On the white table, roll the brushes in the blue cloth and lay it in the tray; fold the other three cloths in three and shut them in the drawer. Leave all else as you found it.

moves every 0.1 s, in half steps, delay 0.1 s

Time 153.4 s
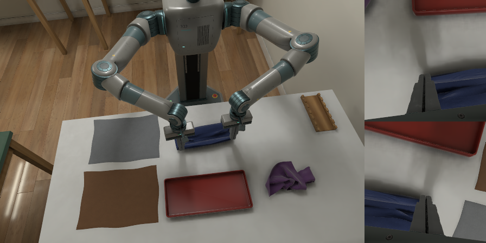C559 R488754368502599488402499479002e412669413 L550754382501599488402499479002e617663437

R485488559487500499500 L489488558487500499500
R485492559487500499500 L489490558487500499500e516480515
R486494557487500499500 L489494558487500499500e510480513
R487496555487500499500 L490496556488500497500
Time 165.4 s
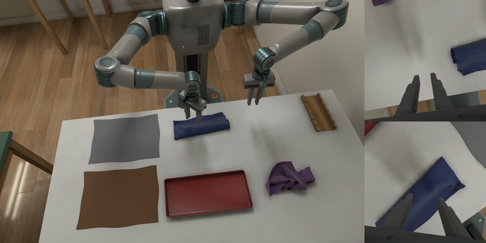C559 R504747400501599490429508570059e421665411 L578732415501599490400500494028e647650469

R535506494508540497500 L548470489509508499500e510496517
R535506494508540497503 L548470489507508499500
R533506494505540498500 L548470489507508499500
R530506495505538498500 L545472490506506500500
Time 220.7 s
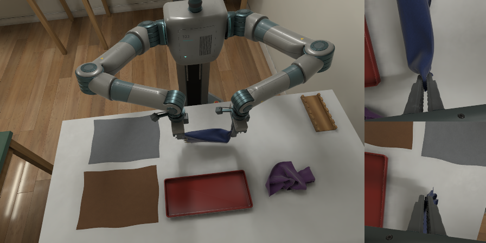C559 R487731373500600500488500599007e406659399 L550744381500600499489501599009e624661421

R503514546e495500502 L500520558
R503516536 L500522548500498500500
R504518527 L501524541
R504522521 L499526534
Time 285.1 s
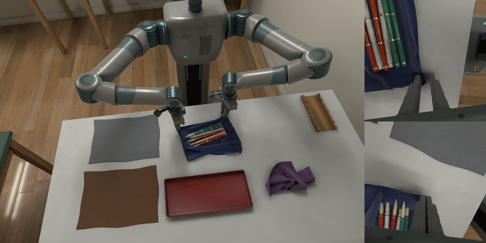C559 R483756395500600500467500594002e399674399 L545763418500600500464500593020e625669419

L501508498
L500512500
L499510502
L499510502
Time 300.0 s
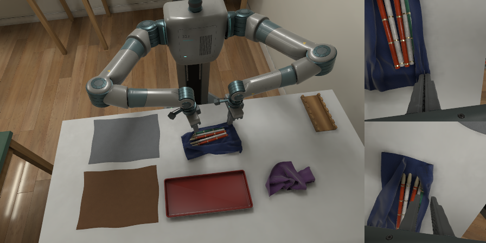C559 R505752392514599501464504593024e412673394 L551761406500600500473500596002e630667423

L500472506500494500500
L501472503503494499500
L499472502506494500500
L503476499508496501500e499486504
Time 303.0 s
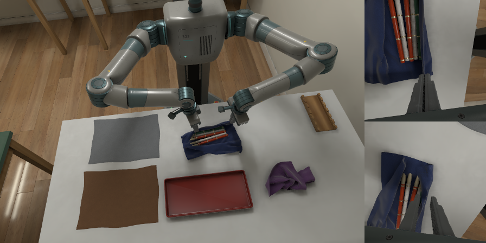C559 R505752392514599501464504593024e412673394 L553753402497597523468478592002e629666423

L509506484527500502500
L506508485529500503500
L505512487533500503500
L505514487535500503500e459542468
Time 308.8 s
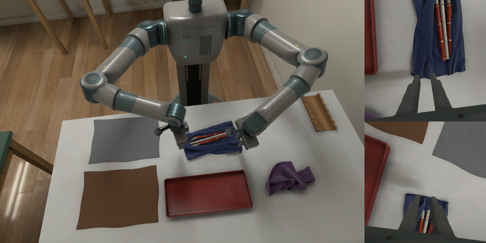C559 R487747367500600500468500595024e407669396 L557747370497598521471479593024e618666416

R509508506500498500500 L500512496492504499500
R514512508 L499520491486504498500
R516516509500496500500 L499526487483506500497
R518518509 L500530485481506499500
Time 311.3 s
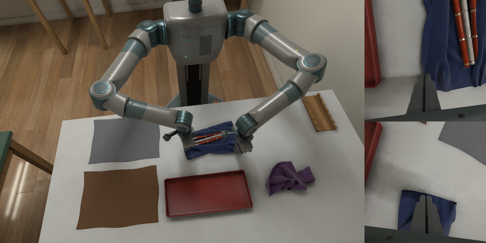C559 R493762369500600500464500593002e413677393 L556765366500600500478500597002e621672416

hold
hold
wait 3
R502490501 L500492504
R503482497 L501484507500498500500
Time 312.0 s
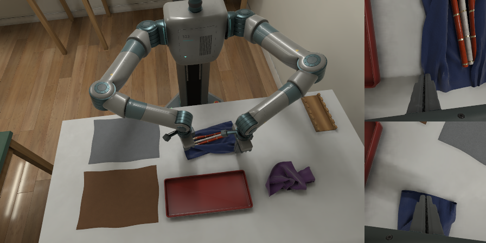C559 R493762369500600500465500593002e413677393 L556765366500600500478500597002e621672416

R503474493500502500500 L502474512
R504468491 L501466513500496500500
R504464489500504500500 L503462514
R504462489 L503460514500496500500
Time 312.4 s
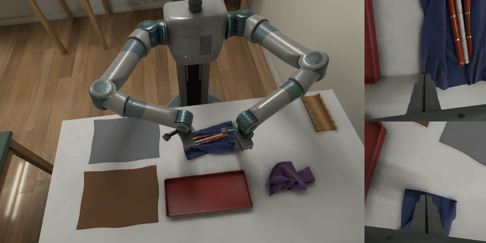C559 R494757367500600500466500594002e414675393 L556760368500600500476500597002e622670418

R504460489498504499500e511476500 L502458516500496500500e507472509
R504460489 L501458518500496500500
R503460493 L501458518500496500500
R502462494 L500460522501496498500
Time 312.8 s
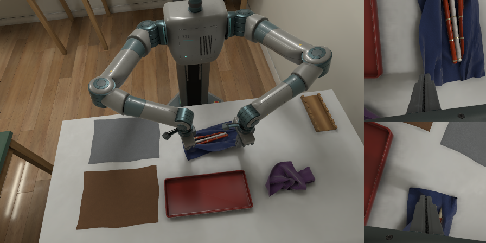C559 R495751365500600500467500594002e414671393 L557754370500600500474500597002e624665419

R501464498 L498460521500496500500
R499464502 L497460525500496500500
R498464506 L497460529502496501500
R497462507 L495458533502496501500
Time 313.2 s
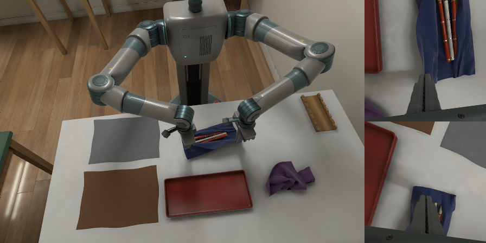C559 R495746365501600500467501594002e414668394 L556748373500600500472500596002e625662421

R496462509 L496458537500496500500
R496462511 L495458539500496500500
R495464513 L494460541500496500500
R494468515 L494462543
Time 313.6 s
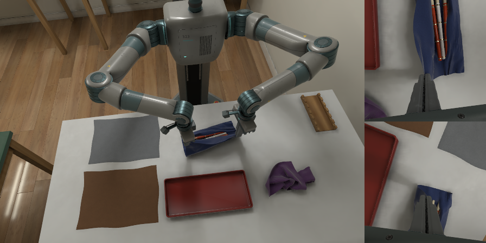C559 R494740366501600500467501594002e413665395 L556741379500600499470501595002e627658424

R494472515 L495466545503496499500e506474513
R495476517 L495470545
R495480517 L495476543
R494486519 L494484543500498500500
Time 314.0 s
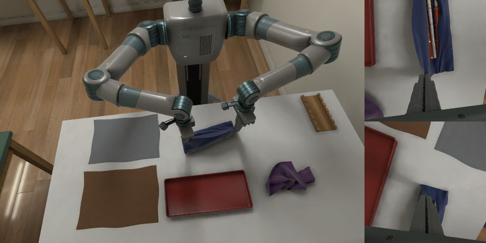C559 R493736369501600500467501594002e412663396 L555737386500600500468500595002e628654426

R492492520 L494490543
R491496522 L491498544
R489502528 L490502546
R488504534 L490504546
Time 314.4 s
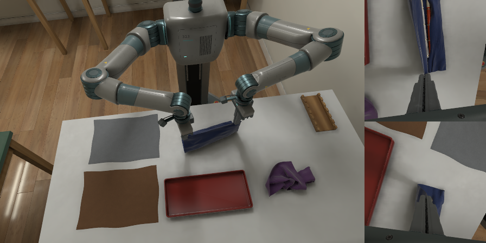C559 R492735372501600500467501594002e410663396 L554736392500600500467500595002e630653428

R486508540 L488506547
R485508543e486496507 L488508547
R485510543e484498507 L488508547e496494500
R485510543 L488510545
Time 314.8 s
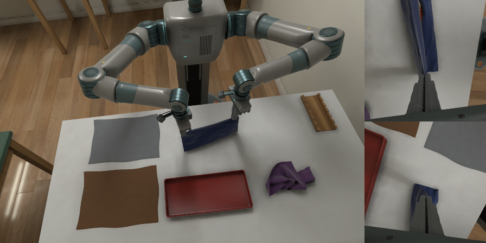C559 R490737378501600499467501594002e407662398 L552737399500600500468500595002e630652428

R485510542502502501500 L487508542
R486510540 L489508539
R488508534 L491506533
R491506527 L493506527
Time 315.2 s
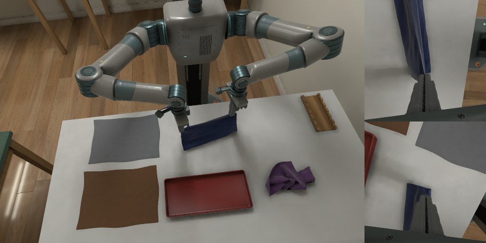C559 R488739384501600500468500595002e404663399 L550739405500600500468500595002e630651428

R493502517
hold
hold
hold
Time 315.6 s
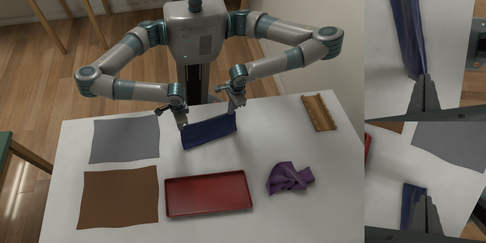C559 R487739386501600500468500595002e403663399 L549739407500600500467500595002e629651428

hold
hold
hold
R499498502
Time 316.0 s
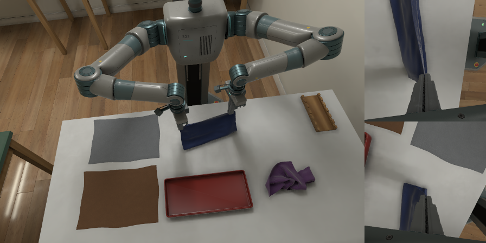C559 R487739386501600500468500595002e403663399 L549739407500600500467500595002e629652428

hold
hold
hold
hold
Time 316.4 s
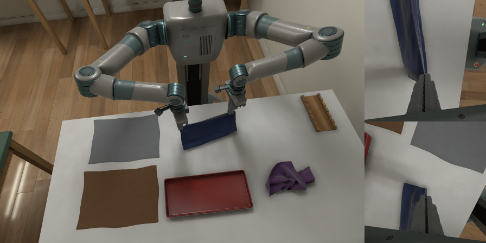C559 R487739386501600500468500595002e403663399 L549739407500600500468500595002e629652428

hold
hold
hold
hold
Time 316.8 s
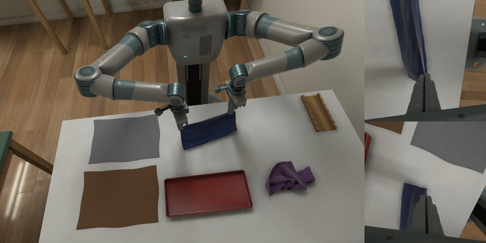C559 R487739386501600500468500595002e403663399 L549739407500600500468500595002e629652428

hold
hold
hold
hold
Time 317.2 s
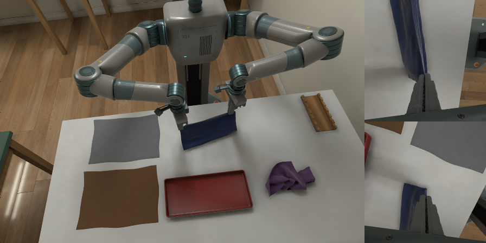C559 R487739386501600500468500595002e403663399 L549739407500600500468500595002e629652428

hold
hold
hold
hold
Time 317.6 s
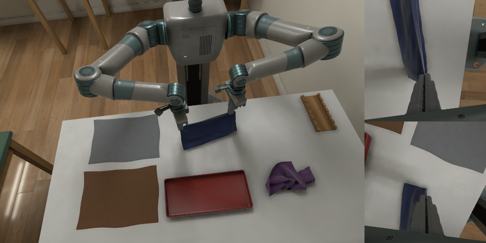C559 R487739386501600500468500595002e403663399 L549739407500600500468500595002e629652428

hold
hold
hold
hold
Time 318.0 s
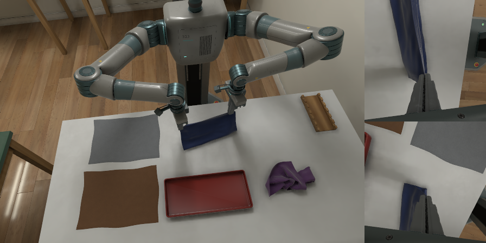C559 R487739386501600500468500595002e403663399 L549739407500600500468500595002e629652428

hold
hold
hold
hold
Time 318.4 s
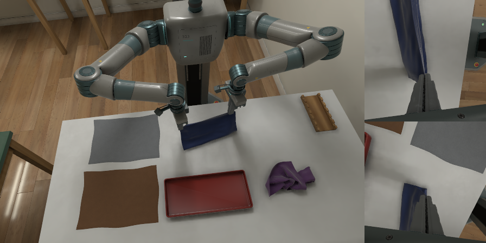C559 R487739386501600500468500595002e403663399 L549739407500600500468500595002e629652428

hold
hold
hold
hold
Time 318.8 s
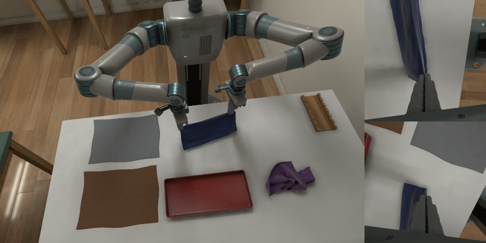C559 R487739386501600500468500595002e403663399 L549739407500600500468500595002e629652428

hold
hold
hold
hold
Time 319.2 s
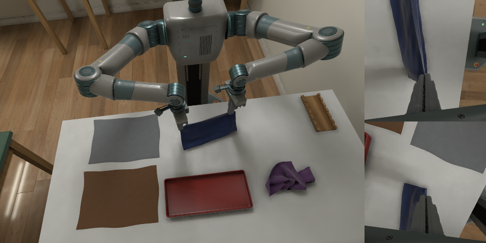C559 R487739386501600500468500595002e403663399 L549739407500600500468500595002e629652428

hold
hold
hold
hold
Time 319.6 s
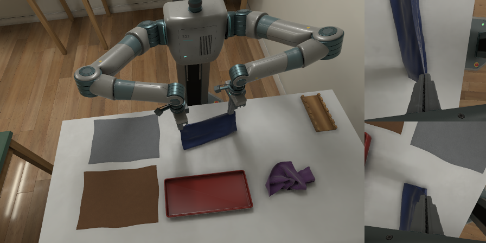C559 R487739386501600500468500595002e403663399 L549739407500600500468500595002e629652428

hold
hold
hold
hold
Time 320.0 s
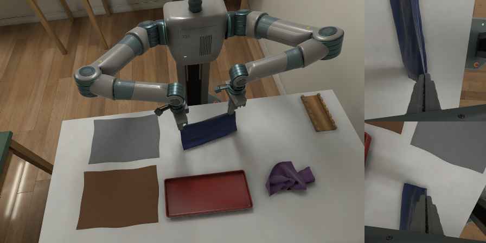C559 R487739386501600500468500595002e403663399 L549739407500600500468500595002e629652428

R499500502 L500500504
R497504507 L498504510
R496510516 L496510516
R493516523 L493516523
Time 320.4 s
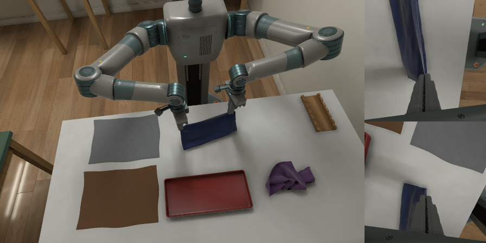C559 R487740387501600500468500595002e403664399 L549740408500600500468500595002e629652428

R491522529 L493522529
R488526530 L491526533
R487528532 L490530535
R487530532 L489530532
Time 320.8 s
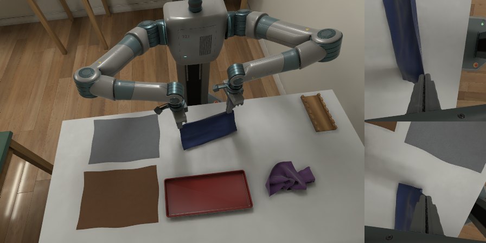C559 R485744391500600500468500595002e401666400 L547744413500600500468500595002e628653426

R490530530 L491530529
R491530527 L492530525
R492532525 L495532524
R494534521 L496534522
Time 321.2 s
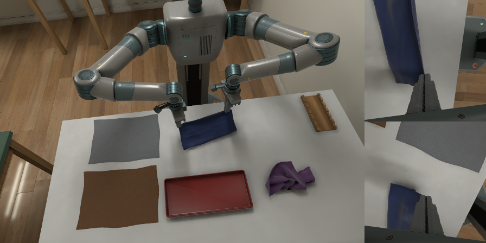C559 R484749395500600500468500595002e400669400 L546749417500600500467500595002e627656424

R492534520e499516497 L494536519e490518487
R493534519 L494534519
R493532517 L495532517
R496528516 L496528516
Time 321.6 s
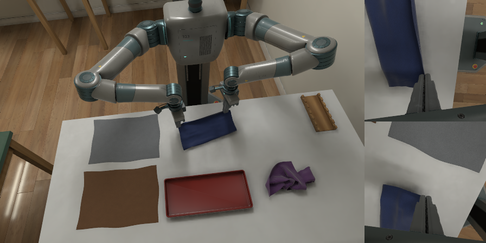C559 R483755398500600500468500595002e399672400 L545755419500600500468500595002e625659422

R497522512 L497524512
R497514507
hold
hold
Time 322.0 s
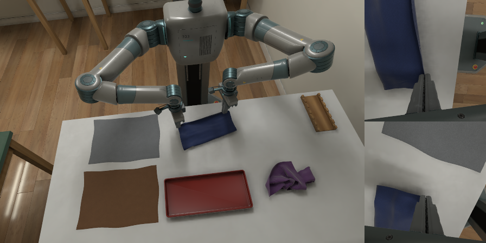C559 R483758399500600500468500595002e399673399 L545758420500600500468500595002e624661421

hold
hold
hold
hold
hold
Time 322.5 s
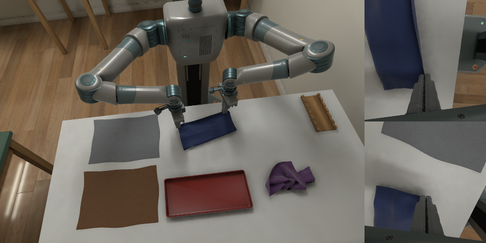C559 R482758400501600500468500595002e399674399 L545758420500600500468500595002e624661421

hold
hold
hold
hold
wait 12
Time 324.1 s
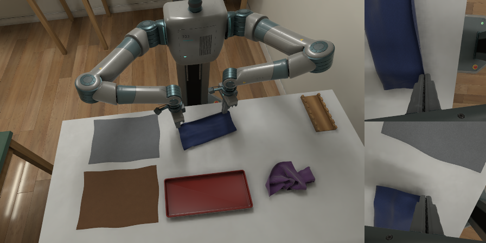C559 R482758399500600500468500595002e399674399 L545758420500600500468500595002e624661421

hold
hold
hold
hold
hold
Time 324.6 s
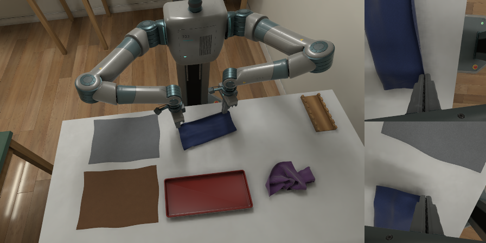C559 R482758399500600500468500595002e399674399 L545758420500600500468500595002e624661421

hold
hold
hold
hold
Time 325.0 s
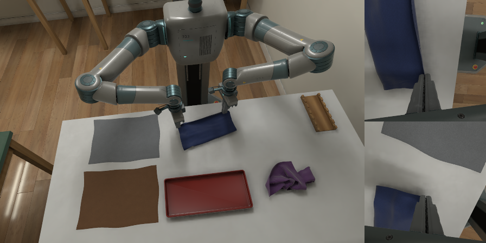C559 R482758399501600500468500595002e399674399 L545758420500600500468500595002e624661421

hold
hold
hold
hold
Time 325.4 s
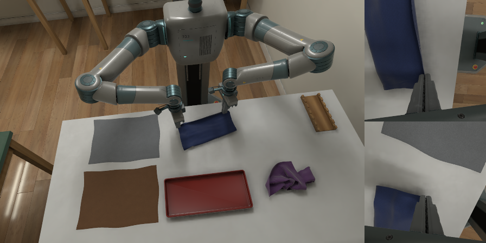C559 R482758399501600500468500595002e399674399 L545758420500600500468500595002e624661421

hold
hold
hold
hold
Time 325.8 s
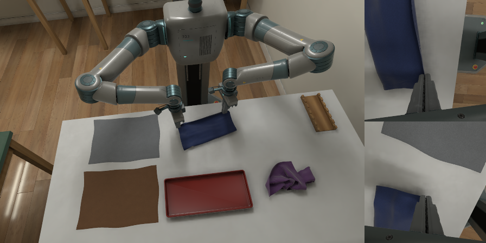C559 R482758399500600500468500595002e399674399 L545758420500600500468500595002e624661421

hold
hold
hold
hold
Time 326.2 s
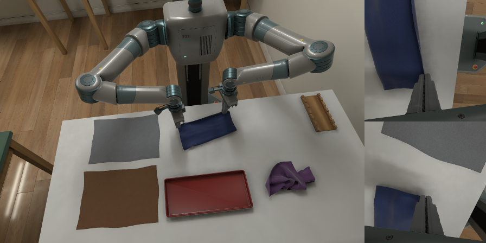C559 R482758399500600500468500595002e399674399 L545758420500600500468500595002e624661421

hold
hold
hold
R500498504497500501500 L501498503498500499500
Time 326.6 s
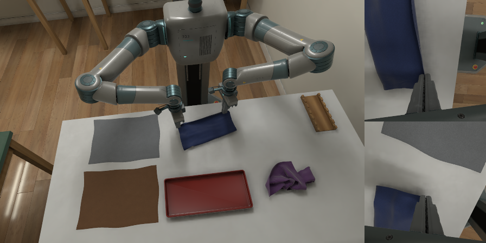C559 R482758399500600500468500595002e399674399 L545758420500600500468500595002e624661421

R499496508494500500500 L502498505496500499500
R498494510491500501500 L502498505492500499500
R496494511489500500500 L500498504490500498500
R496494511487500499500 L500498504488500497500
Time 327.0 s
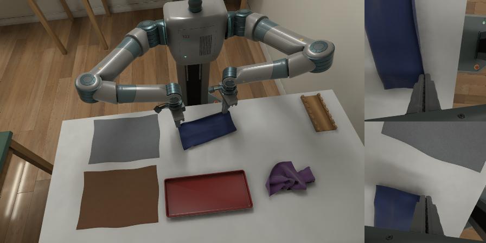C559 R482758401501600496468504595002e399673399 L545758421500600497468503595002e624661421

R495494513487500499500 L500496506488500497500
R495494513487500499500 L500496506487500499500
R495494513489500500500 L500496506487500499500
R496494511490500498500 L502498505490500498500
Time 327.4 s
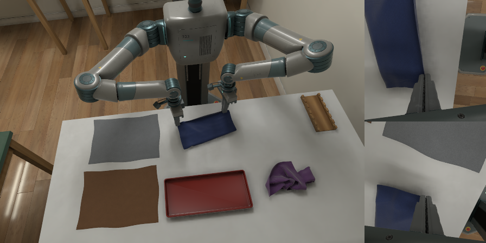C559 R482757402501599490468510594002e399673400 L544758421501599490468510594002e622660420

R497494507492500499500 L503498503493500497500
R498496506
L501498503
hold
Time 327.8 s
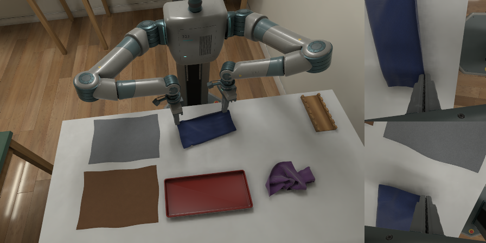C559 R481757403502599486468514594002e398672400 L545758422502599487468513594002e621660419

hold
hold
hold
hold
